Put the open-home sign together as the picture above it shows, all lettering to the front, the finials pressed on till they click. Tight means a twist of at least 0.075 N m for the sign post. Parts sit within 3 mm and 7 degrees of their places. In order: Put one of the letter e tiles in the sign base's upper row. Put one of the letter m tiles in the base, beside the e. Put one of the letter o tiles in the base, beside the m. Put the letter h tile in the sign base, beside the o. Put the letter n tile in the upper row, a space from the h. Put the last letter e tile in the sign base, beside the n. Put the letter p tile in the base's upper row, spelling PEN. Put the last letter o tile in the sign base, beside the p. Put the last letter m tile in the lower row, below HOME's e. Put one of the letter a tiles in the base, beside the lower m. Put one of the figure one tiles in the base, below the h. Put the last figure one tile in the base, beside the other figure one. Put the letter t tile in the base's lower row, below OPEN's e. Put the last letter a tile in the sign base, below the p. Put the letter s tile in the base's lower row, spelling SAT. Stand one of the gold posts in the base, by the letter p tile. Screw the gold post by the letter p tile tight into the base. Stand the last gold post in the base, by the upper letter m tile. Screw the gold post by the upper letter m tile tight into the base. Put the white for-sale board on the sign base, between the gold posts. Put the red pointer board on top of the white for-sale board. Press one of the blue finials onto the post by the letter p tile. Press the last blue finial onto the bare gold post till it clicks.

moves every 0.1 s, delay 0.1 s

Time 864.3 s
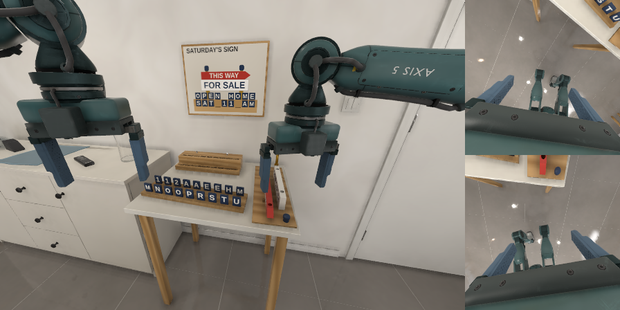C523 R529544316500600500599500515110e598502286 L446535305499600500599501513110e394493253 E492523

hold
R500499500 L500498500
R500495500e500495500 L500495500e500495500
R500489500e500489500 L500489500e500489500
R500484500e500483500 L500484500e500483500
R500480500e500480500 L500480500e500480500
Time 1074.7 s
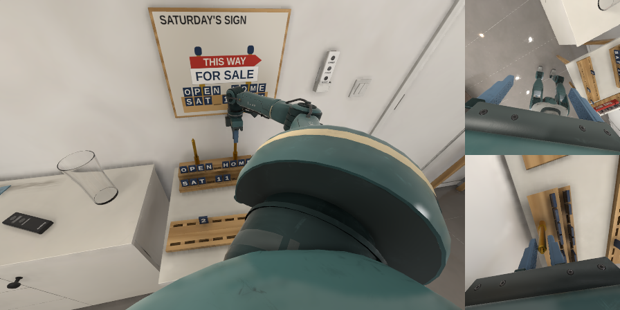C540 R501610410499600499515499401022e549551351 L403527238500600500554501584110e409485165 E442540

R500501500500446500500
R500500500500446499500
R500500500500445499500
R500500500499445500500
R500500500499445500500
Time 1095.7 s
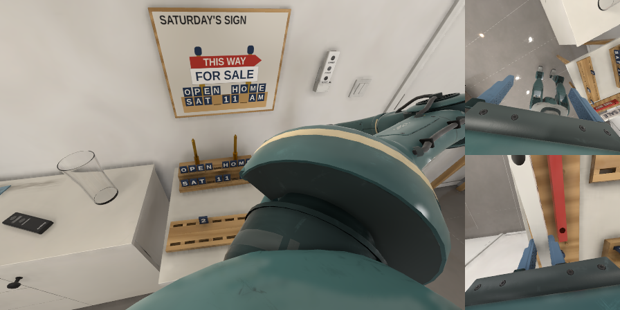C540 R584631374500600500403500474024e594532313 L403527238500600500554501584110e409485165 E442540

R478463499500482500500e502486492
R469469499500482500500e500489496
R461475499499482500500e498493502
R456479498499482501500e496495507
R453480498500482501500e495496509
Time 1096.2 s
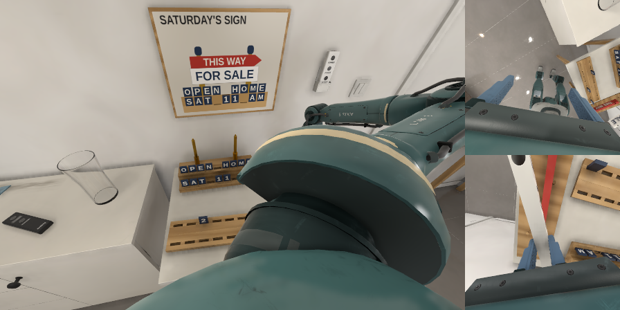C540 R570612374501600500417501444023e595525310 L403527238500600500554501584110e409485166 E442540

R454480498500483500500e494500512
R454480499500483500500
R453481500500482500500
R454482501499482500500
R455484502499483500500
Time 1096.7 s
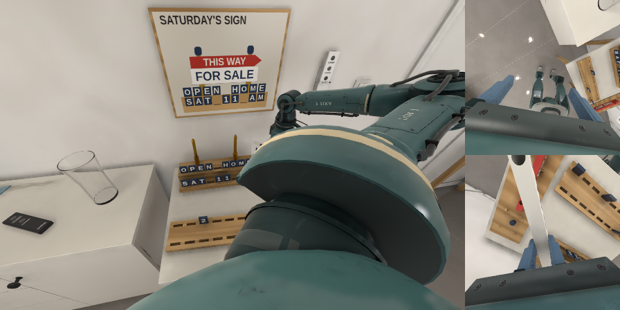C540 R541600373501600500444501417023e591525317 L403527238500600500554501584110e409485165 E442540

R457486504500484501500e483510525
R457487506500484501500e481512526
R458489508500484500500e477513528
R458491509500485500500
R459491510500485500500
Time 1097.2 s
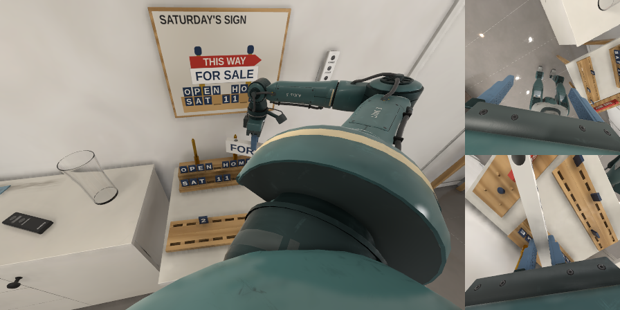C540 R517593376500600500473500404023e581530332 L403527238500600500554501584110e409485165 E442540

R460492510500485500500
R460493511500485500500
R460493512500485500500
R460493512500486501500
R460493512501487501500
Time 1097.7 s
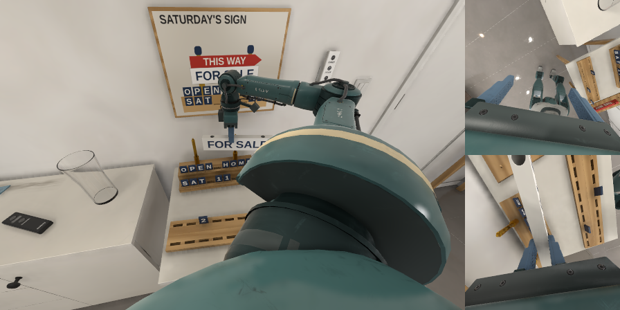C540 R495588382500600499502499400023e564537345 L403527238500600500554501584110e409485165 E442540

R463494514501489500500
R467496517500492500500e464504513
R472499519500496500500
R476500519
R483504515
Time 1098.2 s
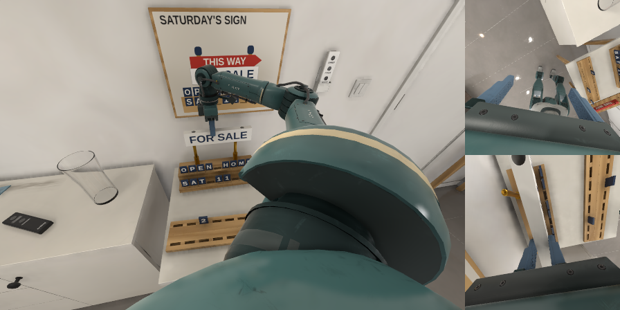C540 R476587390500600499517499401023e544541353 L403527238500600500554501584110e409485165 E442540

R489507510
R496505505
hold
R501500500
hold
